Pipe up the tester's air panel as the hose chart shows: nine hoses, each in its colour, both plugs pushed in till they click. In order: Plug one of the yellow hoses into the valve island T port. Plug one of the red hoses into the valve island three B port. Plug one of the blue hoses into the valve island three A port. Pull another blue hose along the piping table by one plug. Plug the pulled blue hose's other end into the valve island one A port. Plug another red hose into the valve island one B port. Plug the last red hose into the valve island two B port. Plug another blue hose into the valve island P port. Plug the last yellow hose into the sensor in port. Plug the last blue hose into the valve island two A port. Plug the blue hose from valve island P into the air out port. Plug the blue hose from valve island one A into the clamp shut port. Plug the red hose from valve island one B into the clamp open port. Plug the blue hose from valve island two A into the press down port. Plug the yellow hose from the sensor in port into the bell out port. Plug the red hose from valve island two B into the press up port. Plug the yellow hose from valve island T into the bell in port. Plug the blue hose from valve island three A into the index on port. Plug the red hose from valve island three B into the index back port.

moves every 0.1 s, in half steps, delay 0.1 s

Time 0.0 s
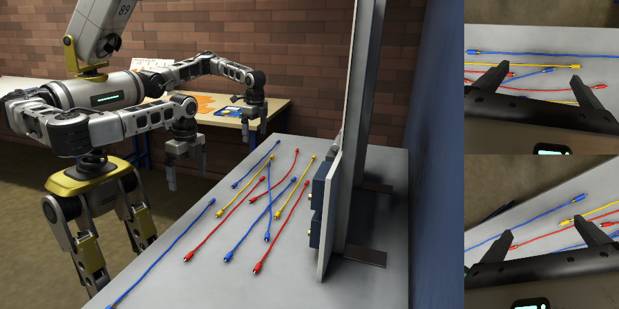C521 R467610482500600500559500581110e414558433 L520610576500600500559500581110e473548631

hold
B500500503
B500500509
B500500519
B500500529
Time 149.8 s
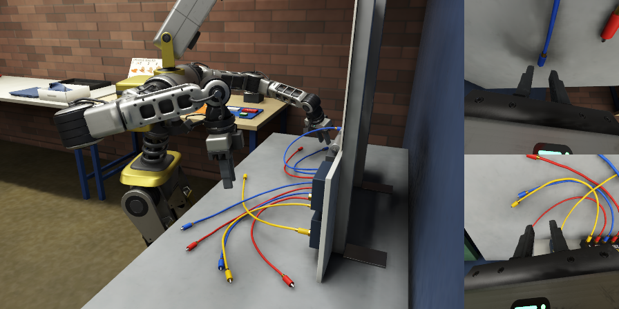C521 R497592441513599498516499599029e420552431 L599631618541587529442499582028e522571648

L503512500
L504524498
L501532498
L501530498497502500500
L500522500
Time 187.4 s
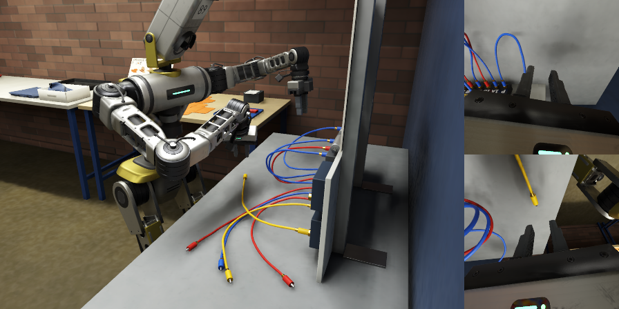C521 R507620547507587549401500514029e461588464 L567591590510599491565500576028e526558654

R511562512
R506538508
R502516504
hold
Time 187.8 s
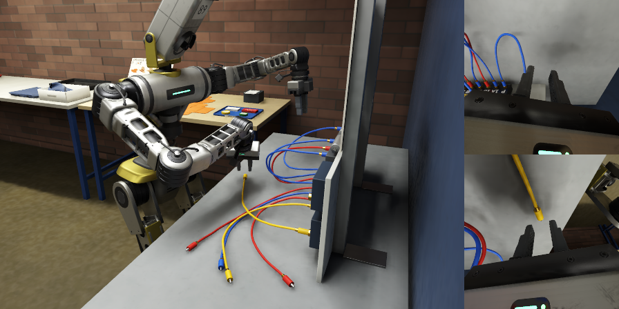C521 R509631550507587549401500514029e461592467 L567591590510599491565500576028e526558654

hold
hold
R501510498500498500500
R501522498
R501530498500498500500
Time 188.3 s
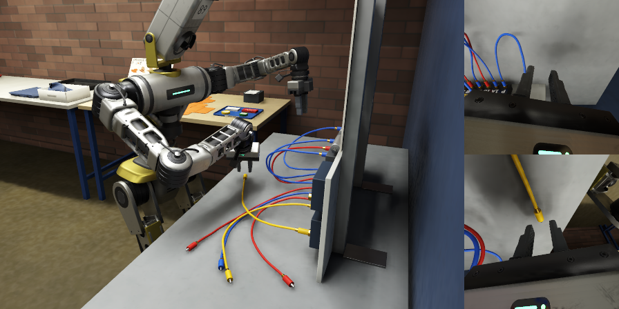C521 R510633550507587549401500513029e460593467 L567591590510599490565500576028e526558654

R501528498501498498500
R500522500
R500514500
R500508500
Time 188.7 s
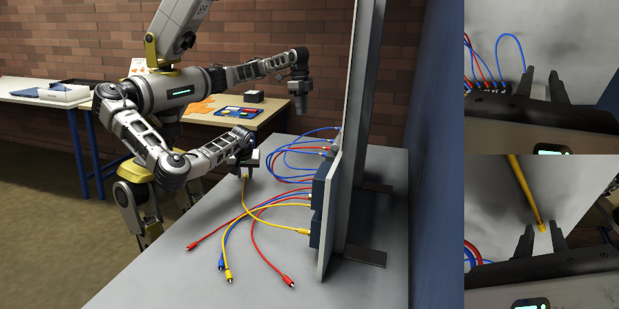C521 R510638549507586550401500512029e459595467 L567591590510599491565500576028e526558654

hold
hold
R500502500499500502472
hold
R500502500500500500500
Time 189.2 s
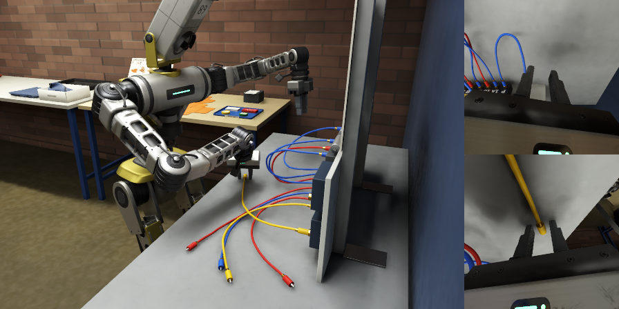C521 R510639549506587550401500512028e459595468 L567591590510599490565500576028e526558654

hold
R501488496
R502460489500502500500
R508434475500512500500
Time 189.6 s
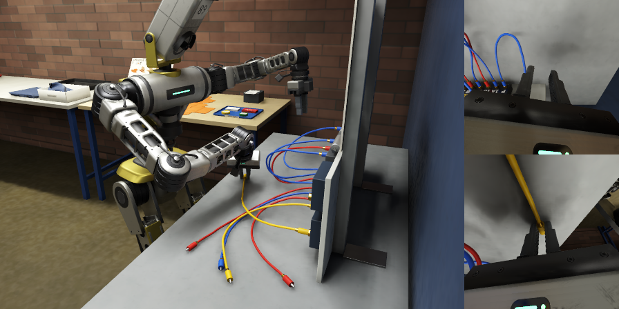C521 R510637549506587550401500513012e459594466 L567591590510599490565500576028e526558654

R513424464500526500500
R515422455500534500500
R514424454500536500500
R514430454502538501500
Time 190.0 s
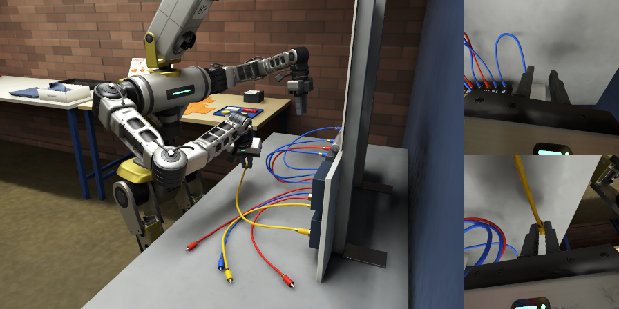C521 R512623542515587548404500528012e458588461 L567591590510599490565500576028e526558654

R515432452502538501500
R516434451500538500500
R515438449500538500500
R513446445500538500500
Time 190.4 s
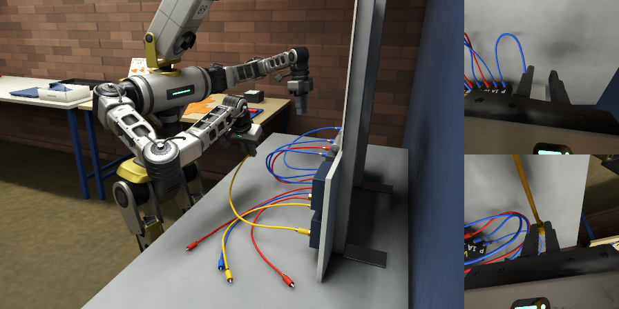C521 R515606530529586541418500557012e455580454 L567591590510599490565501576028e526558654

R511452441499536502500e483464474
R510456437499536502500
R511462433500538500500
R509470428500538500500
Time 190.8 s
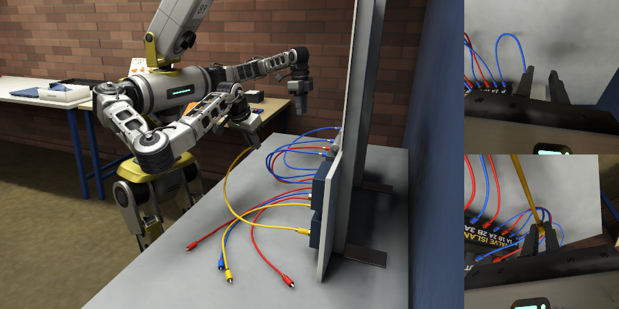C521 R518596517538587532437500577013e451573449 L567591590510599490565500576028e526558654

R509476426500538500500
R507480422500538500500
R508486417498538499500
R506492413497538500500
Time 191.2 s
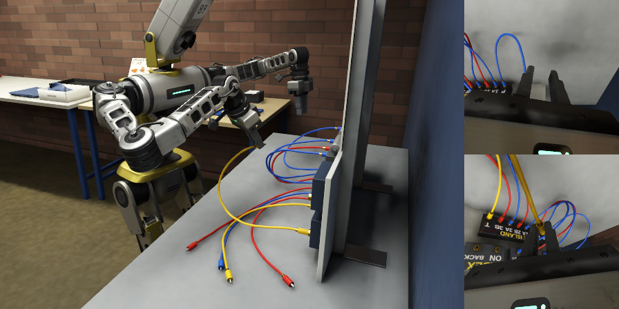C521 R519592503545586522458499591013e446571445 L567591590510599490565501576028e526558654

R505494412499538502500
R505496412500538500500
R505496412500538500500
R505496412500538500500
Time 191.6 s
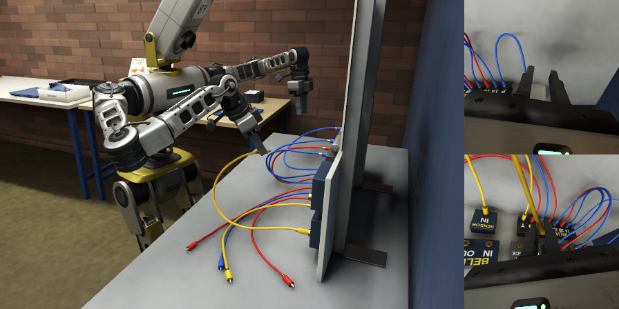C521 R521590482550587506488500599013e437569441 L567591590510599490565500576028e526558654

R504496413500538500500
R502496412500538500500
R502496412500538500500
R505498412497538500500
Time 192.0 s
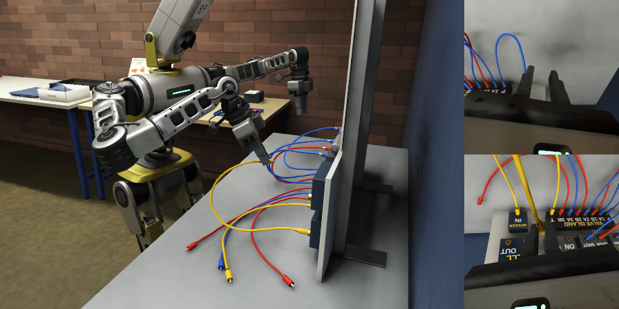C521 R521589466549587494513499599013e434569440 L567591590510599490565500576028e526558654

R511504411497536500500
R520516422500530500500e503494500
R531532442500520500500
R537540463
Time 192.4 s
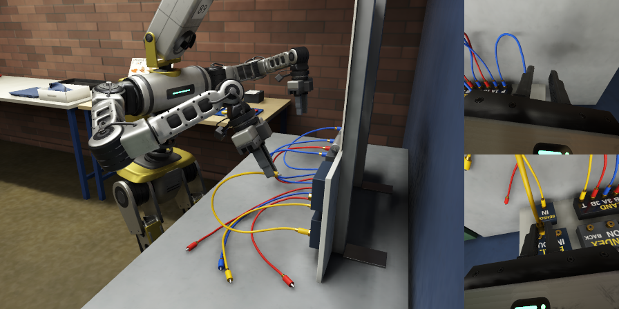C521 R524591446546587481540499592013e434568440 L566591590510599491565500576028e526558654

R537540479
R526528488498500499500
hold
hold
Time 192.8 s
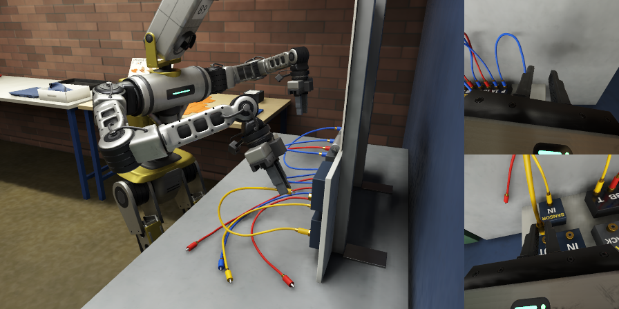C521 R531598441545587479542500591013e437570441 L567591590510599491565500576028e526558654

hold
hold
hold
R501500498
R511500494502500501500
